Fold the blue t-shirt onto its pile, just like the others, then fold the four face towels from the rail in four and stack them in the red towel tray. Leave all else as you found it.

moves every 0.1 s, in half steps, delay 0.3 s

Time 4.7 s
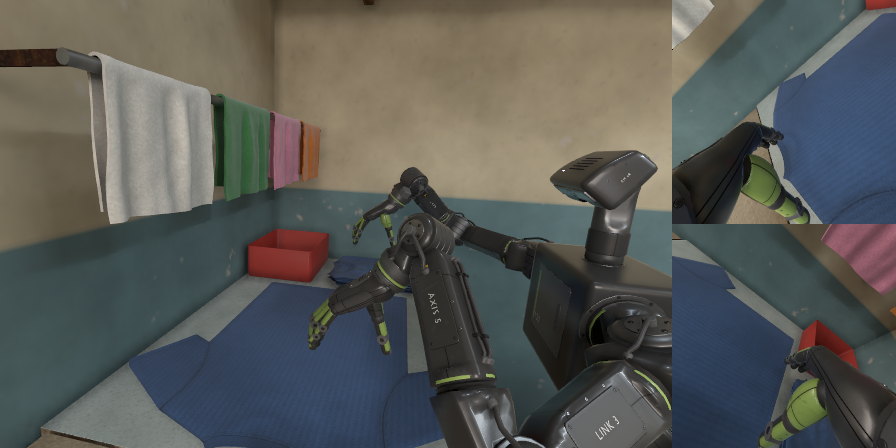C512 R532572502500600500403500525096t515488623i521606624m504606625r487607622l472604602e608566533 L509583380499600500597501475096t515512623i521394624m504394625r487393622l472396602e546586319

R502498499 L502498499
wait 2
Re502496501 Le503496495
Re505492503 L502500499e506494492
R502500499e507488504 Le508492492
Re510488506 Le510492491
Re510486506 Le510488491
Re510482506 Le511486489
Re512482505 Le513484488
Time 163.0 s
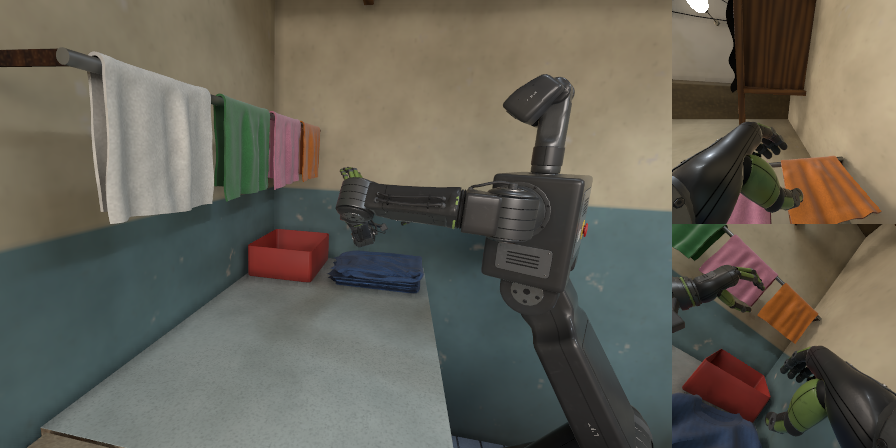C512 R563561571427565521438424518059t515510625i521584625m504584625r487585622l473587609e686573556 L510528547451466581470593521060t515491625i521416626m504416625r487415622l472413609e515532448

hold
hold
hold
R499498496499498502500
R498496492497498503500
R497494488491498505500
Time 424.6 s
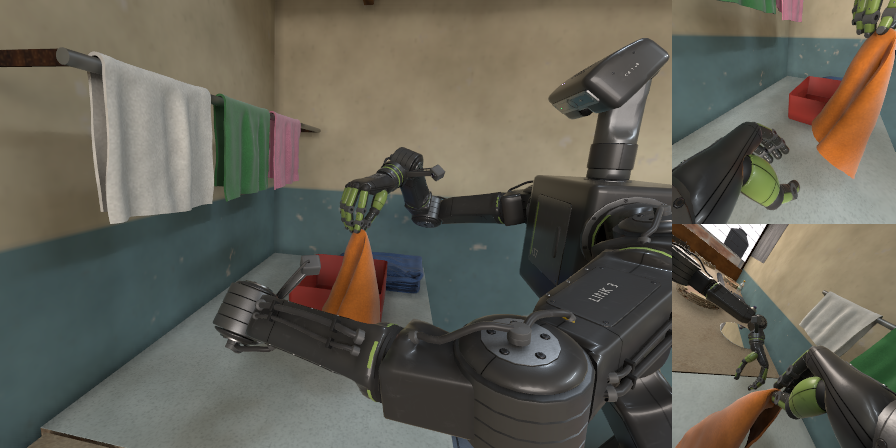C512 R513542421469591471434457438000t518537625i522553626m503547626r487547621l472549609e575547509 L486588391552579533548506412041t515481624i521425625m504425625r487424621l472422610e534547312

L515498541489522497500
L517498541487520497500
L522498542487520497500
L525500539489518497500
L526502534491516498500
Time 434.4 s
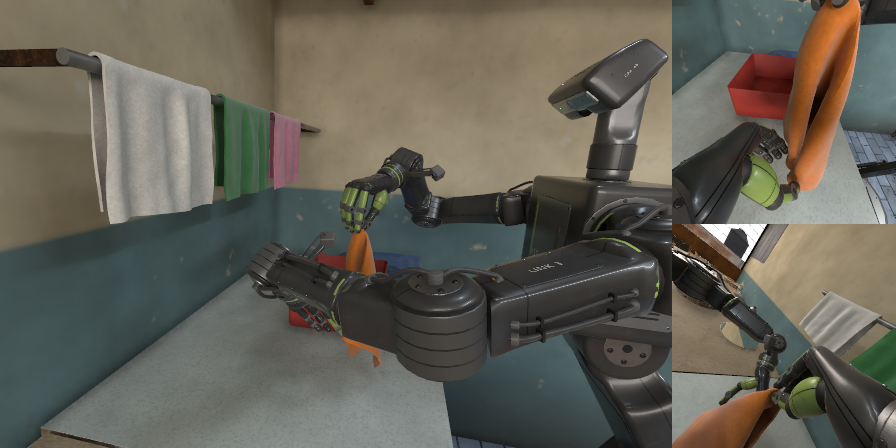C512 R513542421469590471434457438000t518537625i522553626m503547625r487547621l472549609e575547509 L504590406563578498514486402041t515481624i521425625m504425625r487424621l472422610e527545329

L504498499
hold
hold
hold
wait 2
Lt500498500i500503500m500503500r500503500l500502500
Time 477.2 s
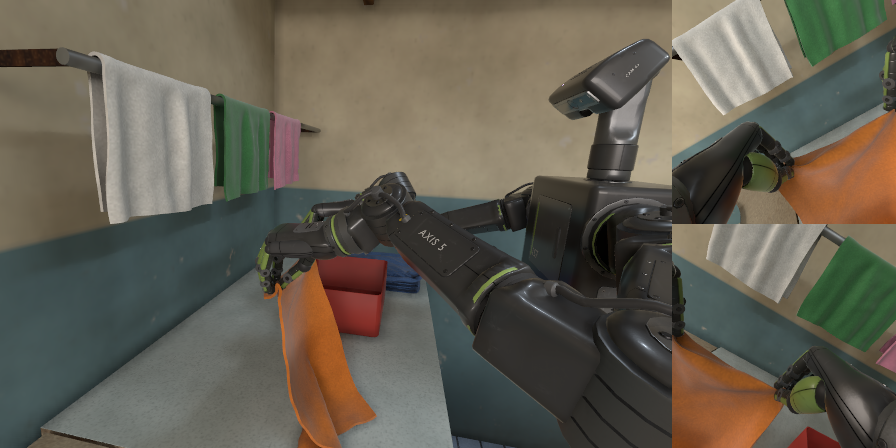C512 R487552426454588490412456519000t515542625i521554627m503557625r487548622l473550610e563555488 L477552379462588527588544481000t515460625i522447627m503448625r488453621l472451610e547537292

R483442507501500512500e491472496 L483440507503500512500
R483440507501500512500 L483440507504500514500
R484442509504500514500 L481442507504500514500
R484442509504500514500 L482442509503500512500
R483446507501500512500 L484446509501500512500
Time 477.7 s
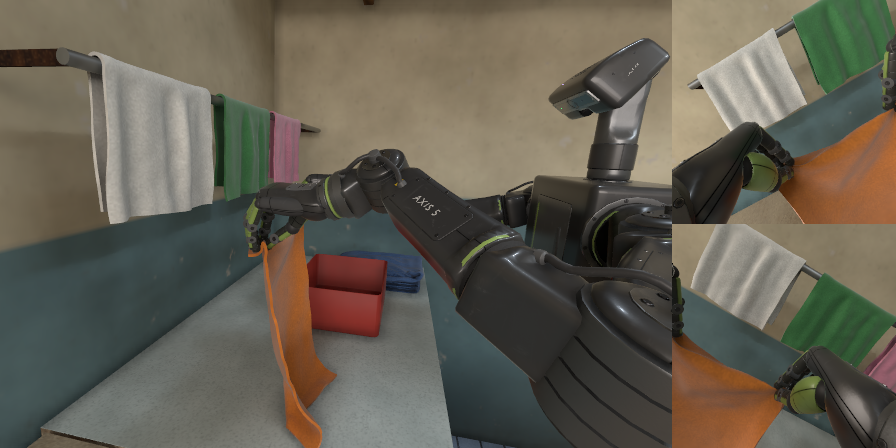C512 R481536428444582492418446517000t515542625i521554627m503557625r487548622l473550610e560547487 L471536381452583530582554482000t515460625i522447627m503448625r488453621l472451610e544534295

R485452506501500510500 L485452506501500510500
R489462507502500508500 L489462505502500508500
R493474506502500506500 L493474504502500506500
R499484502 L499486502501500504500
hold
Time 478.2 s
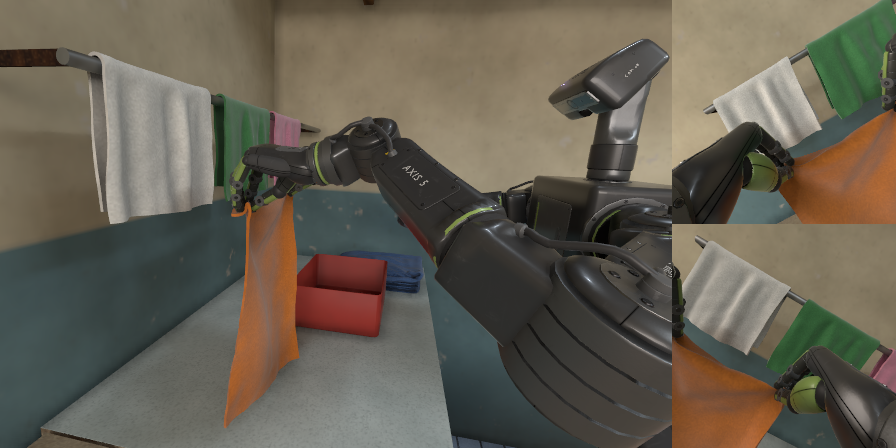C512 R476522429436576494424437516000t515542625i521554627m503557625r487548622l473550610e558541485 L465522382444577531576563483000t515460625i522447627m503447625r488453621l472451610e540531299

R502498501 L503496503
hold
hold
hold
hold
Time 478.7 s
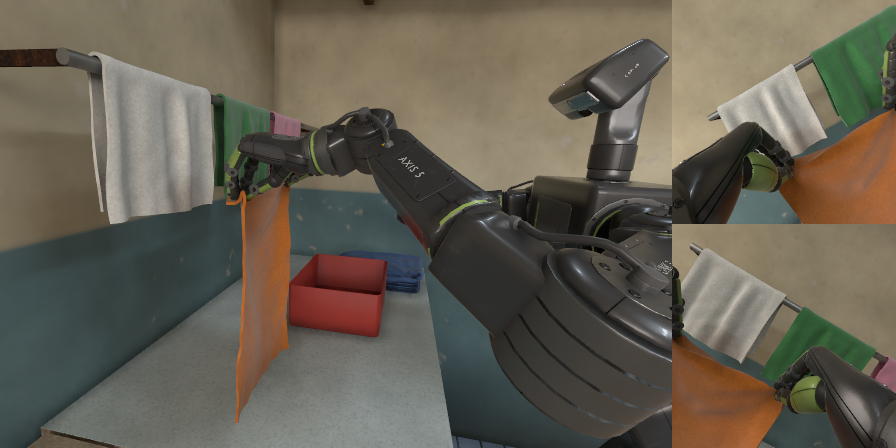C512 R474520429434575494425436516000t514542625i521553627m503557625r487548622l473550610e558540485 L464520383442575532575564484000t515460625i522447627m503447625r488453621l472451610e540531300

hold
hold
hold
hold
hold
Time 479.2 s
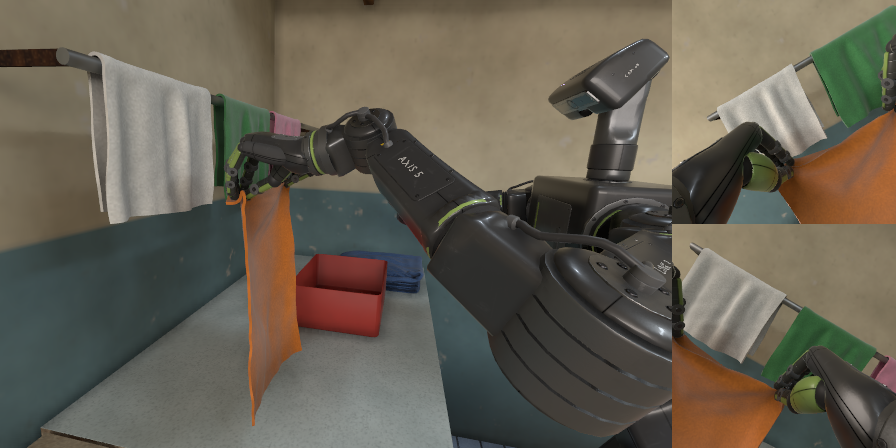C512 R474520429435575494425436516000t514542625i521553627m503557625r487548622l473550610e558541485 L464520383442575532575564484000t515460625i522447627m503447625r488453621l472451610e540531300

hold
hold
hold
hold
hold
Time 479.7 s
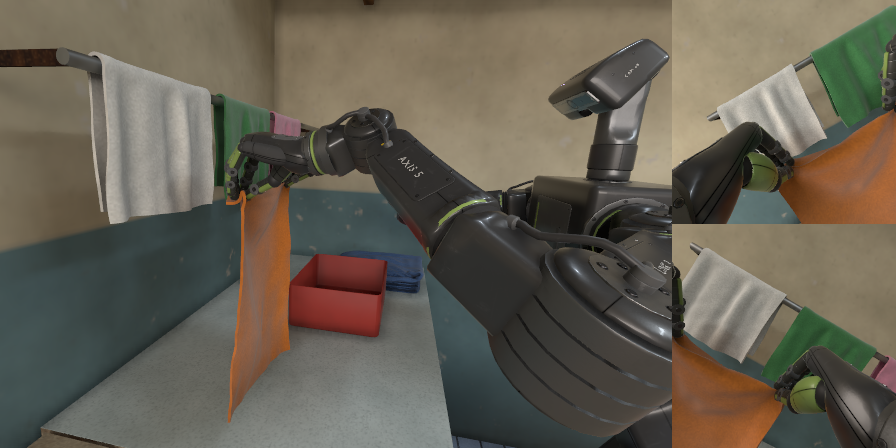C512 R474520429435575494425436516000t514542625i521553627m503557625r487548622l473550610e558541485 L464520383442575532575564484000t515460625i522447627m503447625r488453621l472451610e540531300

hold
hold
hold
hold
hold
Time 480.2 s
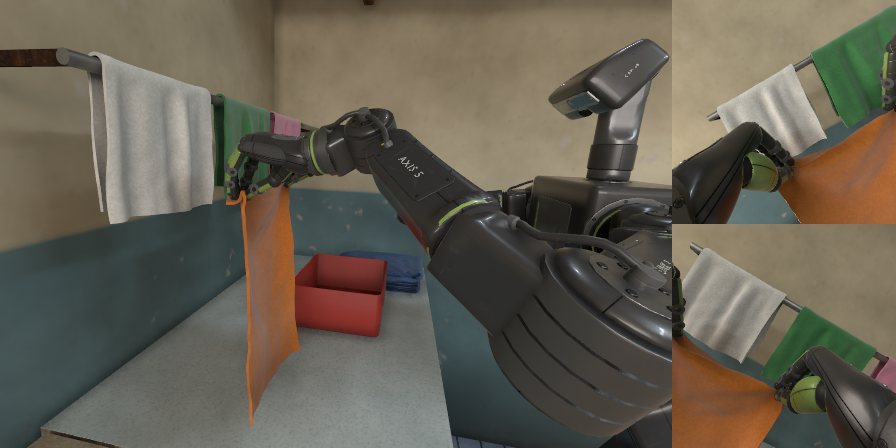C512 R474520429435575494425436516000t514542625i521553627m503557625r487548622l473550610e558541485 L464520383442575532575564484000t515460625i522447627m503447625r488453621l472451610e540531300

hold
hold
hold
hold
hold
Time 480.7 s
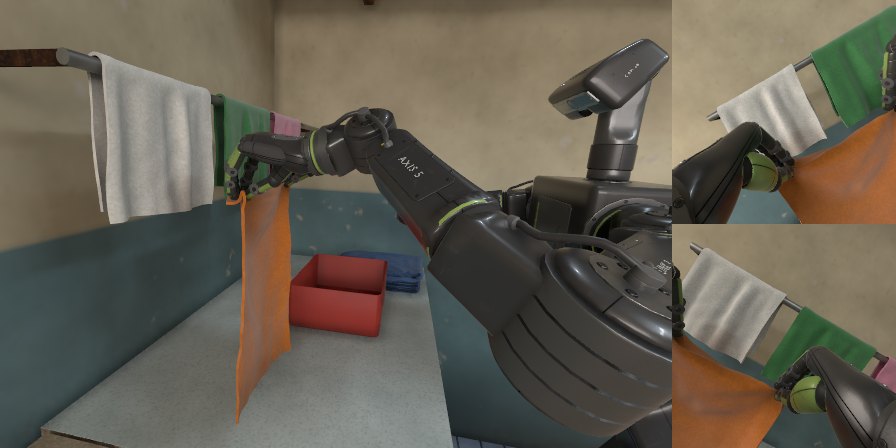C512 R474520429435575494425436516000t514542625i521553627m503557625r487548622l473550610e558541485 L464520383442575532575564484000t515460625i522447627m503447625r488453621l472451610e540531300

hold
hold
hold
hold
hold
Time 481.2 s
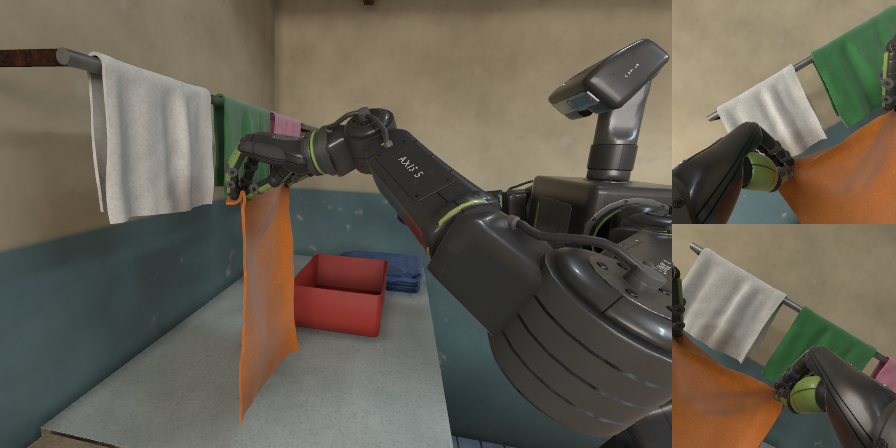C512 R474520429435575494425436516000t514542625i521553627m503557625r487548622l473550610e558541485 L464520383442575532575564484000t515460625i522447627m503447625r488453621l472451610e540531300

hold
hold
hold
hold
hold
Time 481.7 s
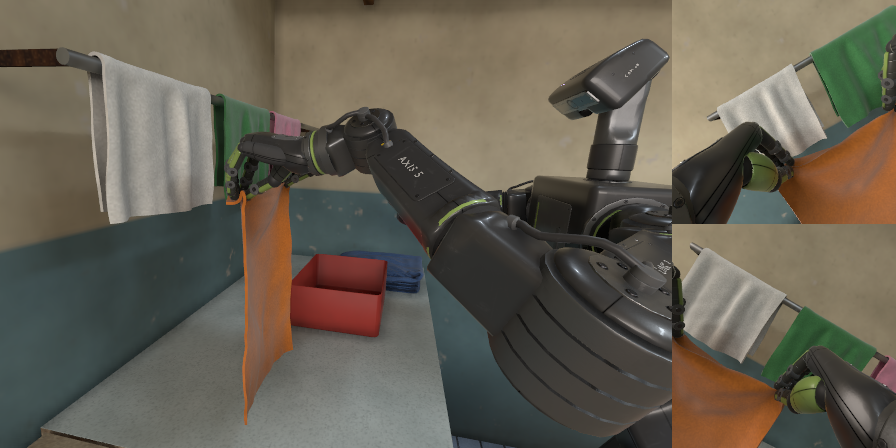C512 R474520429435575494425436516000t514542625i521553627m503557625r487548622l473550610e558541485 L464520383442575532575564484000t515460625i522447627m503447625r488453621l472451610e540531300

hold
hold
hold
hold
hold
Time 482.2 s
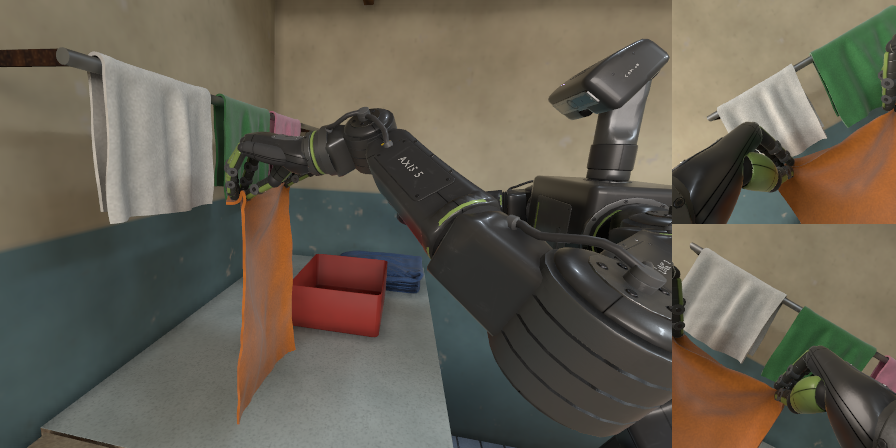C512 R474520429435575494425436516000t514542625i521553627m503557625r487548622l473550610e558541485 L464520383442575532575564484000t515460625i522447627m503447625r488453621l472451610e540531300

hold
hold
hold
hold
hold
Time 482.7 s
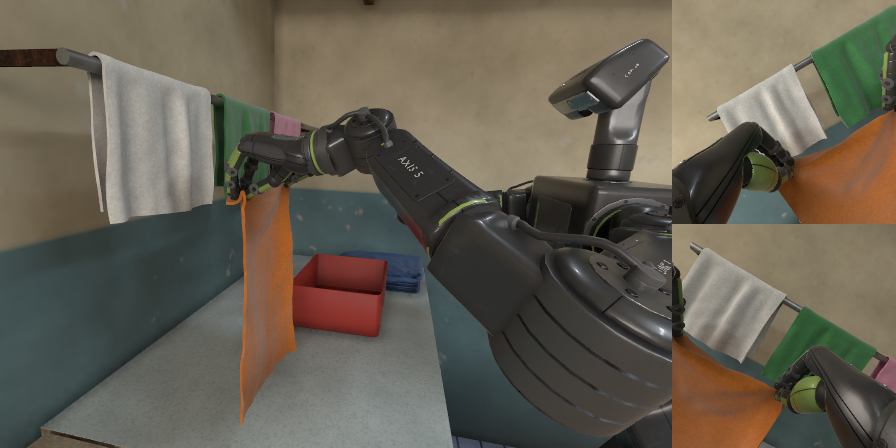C512 R474520429435575494425436516000t514542625i521553627m503557625r487548622l473550610e558541485 L464520383442575532575564484000t515460625i522447627m503447625r488453621l472451610e540531300

hold
hold
R507506502 L506504500
R508514500499500498500 L510512499499500498500e502500493
R512524499499500496500 L514522498499500496500e508500490
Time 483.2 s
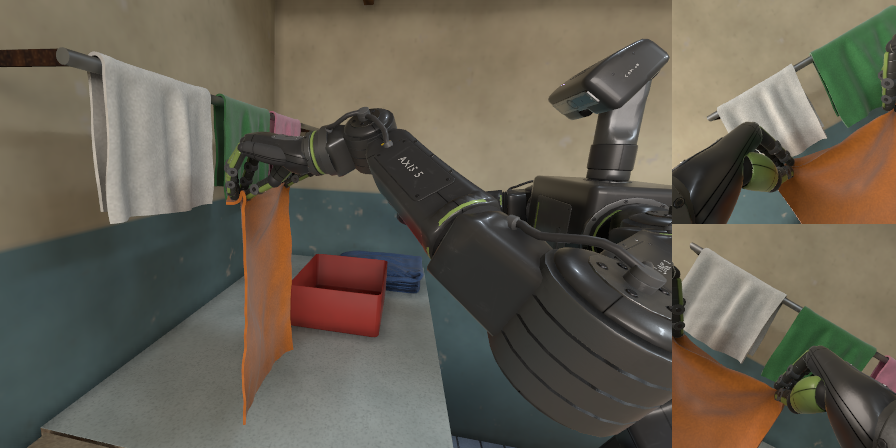C512 R474520429435575494425436516000t514542625i521553627m503557625r487548622l473550610e558541485 L464520383442575532575564484000t515460625i522447627m503447625r488453621l472451610e540531300

R518528497497500497500 L518528497498500494500
R522532498497500495500e506516507 L524530496498500494500
R526530495498500494500 L529528494498500494500
R531526494500500492500 L533526493498500492500
R537524492497500490500 L537522492497500490500
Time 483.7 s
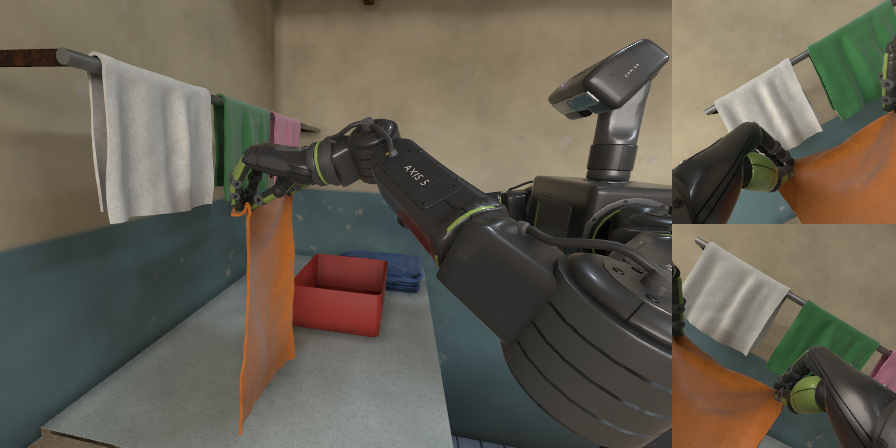C512 R477526429437577493423438516000t514542625i521553627m503557625r487548622l473550610e559545486 L467526382445577531577562483000t515460625i522447627m503447625r488453621l472451610e542532297

R541520491497500490500 L541520491497500490500
R543518491497500490500 L543518491497500490500
R541520491497500490500 L541520491497500490500
R539522492499500490500 L537522492497500490500
R535524493499500490500 L535524493497500488500
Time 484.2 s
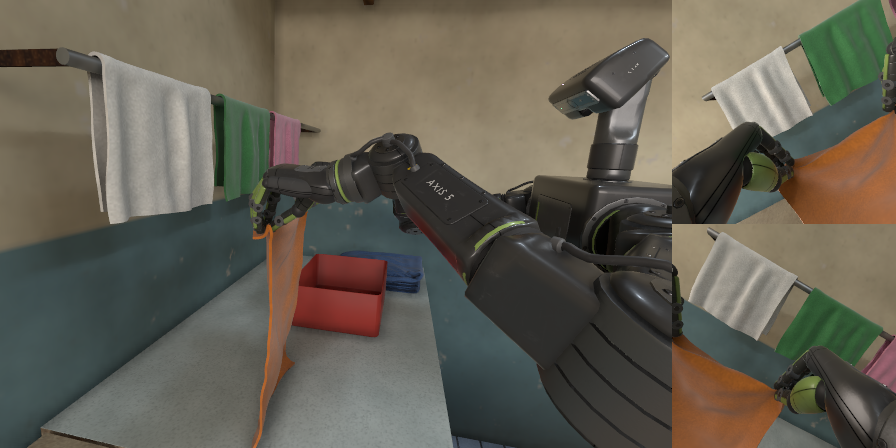C512 R486534426443582492419445517000t514542625i521553627m503557625r487548622l473550610e560548487 L477533379451582530581555482000t515460625i522447627m503447625r488453621l472451610e547533292

R533528491497500488500e502508499 L533526493497500488500
R533530493497500488500 L534528495497500488500
R532530496499500488500 L531530494497500488500
R529532494497500488500 L529532494497500488500
R529532492497500490500 L529532494497500490500
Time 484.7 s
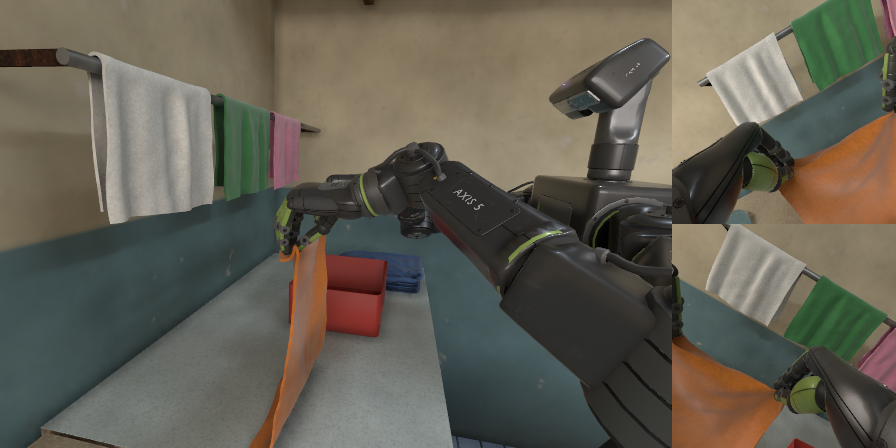C512 R496541424451587490414453519000t514542625i521554627m503557625r487548622l473550610e561551487 L486541377459587528587547482000t515460625i522447627m503448625r488453621l472451610e550533288

R526532495497500490500 L526530495497500490500
R522528496497500490500 L524528496497500490500
R518524497500500492500 L518522497498500492500
R514516498 L513516501498500494500
R508508500499500498500 L509508502
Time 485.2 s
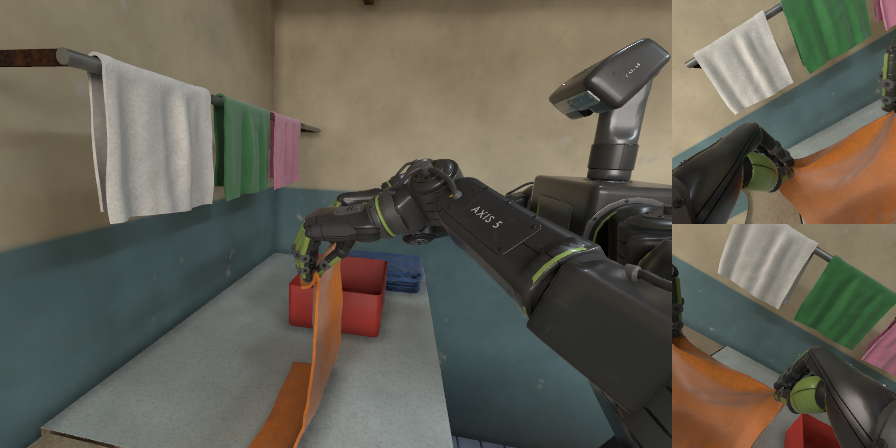C512 R503551422460591488409462519000t514542625i521554627m503557624r487548622l473550610e562557486 L493550375468591526591537481000t515460625i522447626m503448625r488453621l472451610e554535286

hold
hold
hold
hold
hold
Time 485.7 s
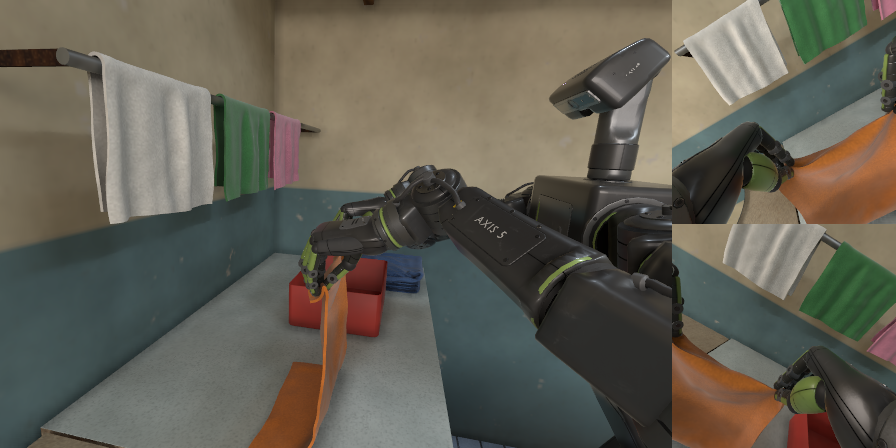C512 R505554421463592488408465520000t514542625i521554627m503557624r487548622l473550610e563558486 L496554374471592525592534481000t515460625i522447626m503448625r488453621l472451610e554535286

hold
hold
hold
hold
L502498501
hold
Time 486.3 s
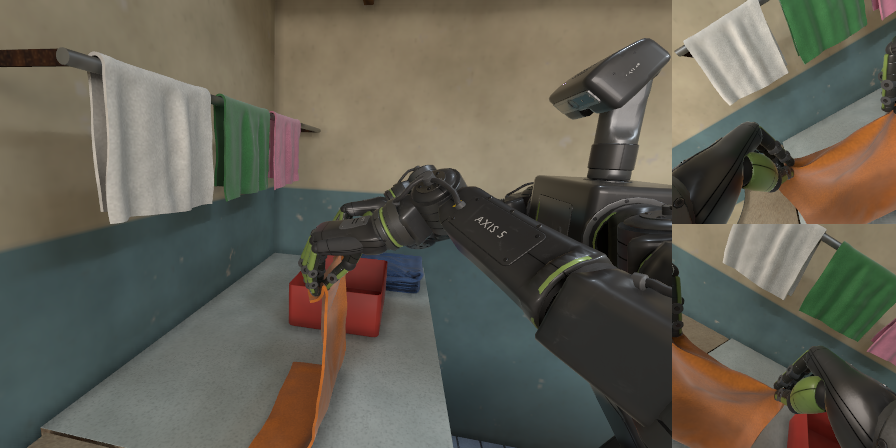C512 R505554421463592488408465520000t514542625i521554627m503557624r487548622l473550610e563558486 L496554374471592525592534481000t515460625i522447626m503448625r488453621l472451610e554535286

R504498501 L504500501
R508504500499500496500 L508504500499500498500
R514514498498500492500 L514512498498500494500
R520522497497500490500 L520522497497500490500
R524528498497500488500 L524528496497500488500
R528534497496500485500 L528534495498500484500
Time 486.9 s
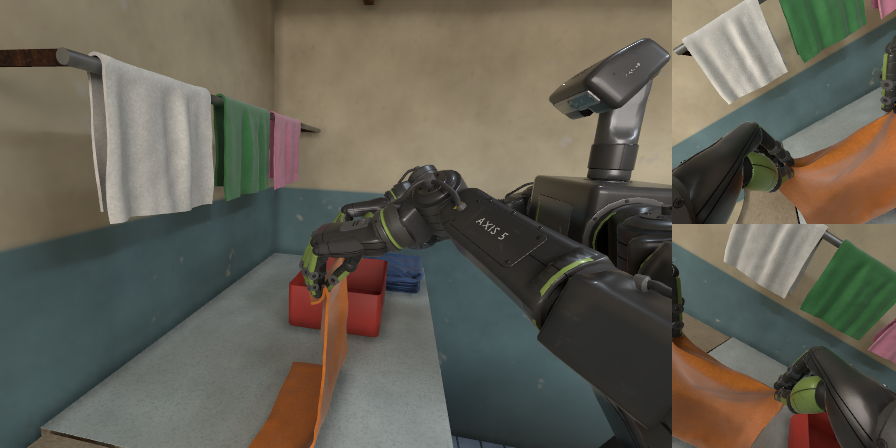C512 R507556421465593488407468520000t514542625i521554627m503557624r487548622l473550610e563559486 L497555374473593525593532480000t515460625i522447626m503448625r488453621l472451610e555535285

R529538494497500482500e505516497 L529538494497500482500
R531538492497500482500e504512501 L529538494496500485500
R531538494496500485500e506506507 L529538494496500485500
R532538496496500485500e507504511 L531540494495500483500
R530538496497500482500e505506505 L531538494496500485500
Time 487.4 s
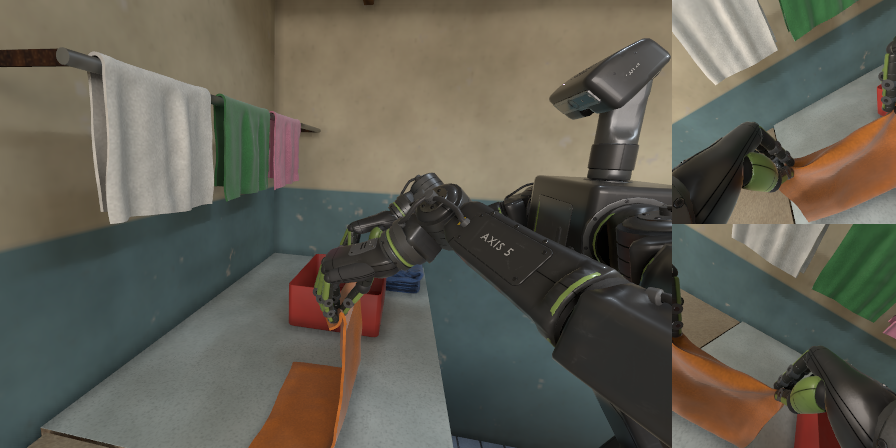C512 R514566419479597485404482520000t514542625i521554627m503557624r487548622l473550610e565563485 L504565372486596522596519480000t515460625i522447626m503448625r488453621l472451610e557536284

R528536497498500484500 L528536495498500484500
R526530495496500486500 L523532494498500486500
R519522495497500488500e504506501 L519522495497500490500
R514514498498500492500e502496506 L516514498498502492500
R509506502e499496504 L508506500
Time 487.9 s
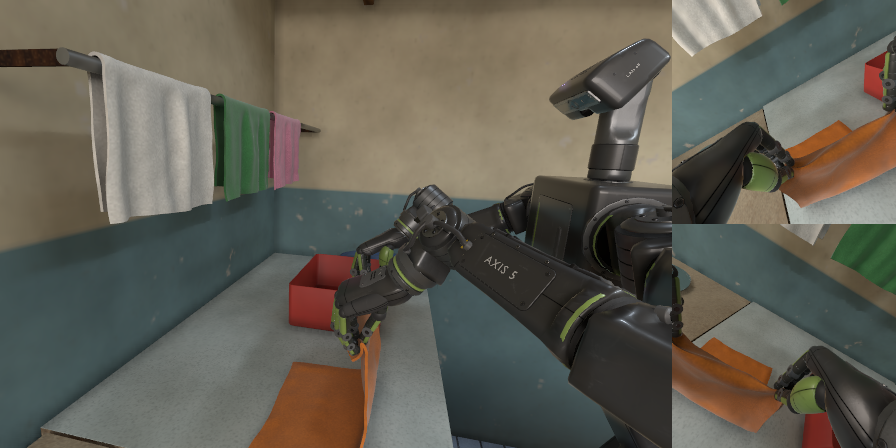C512 R522576417493598482402497521000t514542625i521554627m503557624r487548622l473550610e567566486 L511576370501598520598504480000t514460625i522447626m503448625r488453621l472451610e559537282

hold
hold
hold
hold
hold
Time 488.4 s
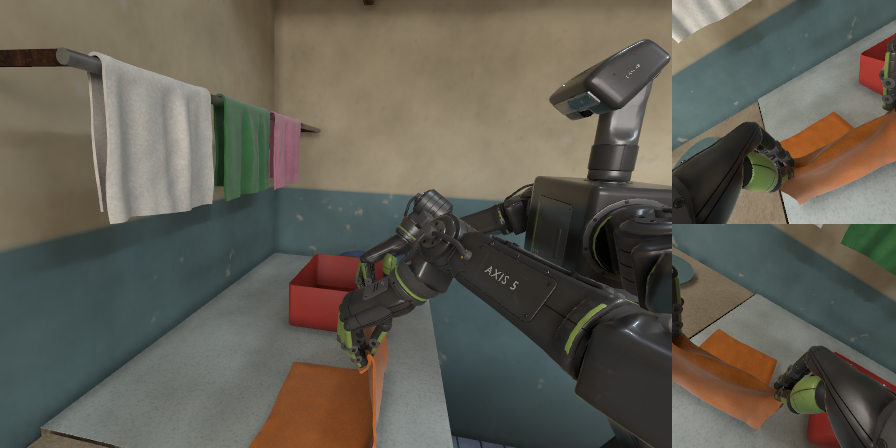C512 R524578417496598481402500521000t514542625i521554627m503557624r487548622l473550610e567566487 L513579369504598519598500479000t514460625i522447626m503448625r488453621l472451610e560538282

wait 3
R494502502499500498500 L495500503e495494503
R484504502 L486502504499498498500
R474506505499498496500 L476506504499498496500
R467510507499498496500 L468510504499500496500
R462514506498500494500 L464512504498500494500
R460516505498500494500 L462514504497498495500
